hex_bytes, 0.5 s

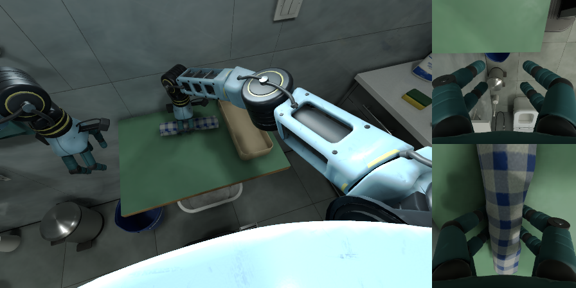R -116 585 438, 0 100 0, 20 0 -98, 33, tips 18 -23 130, 19 25 131, -19 25 131, -19 -24 130. L -317 432 220, 0 100 0, 27 0 -96, 52, tips 19 34 131, 19 -34 131, -19 -34 131, -19 34 131. Base. Camera 1454, 0 86 51, 100 0 0

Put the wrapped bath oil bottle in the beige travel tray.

8188695EA7FB805A22D708007F580E80080F80A80080A8158007EF811800800800800800800892800800800800800800800800800800800800800800800
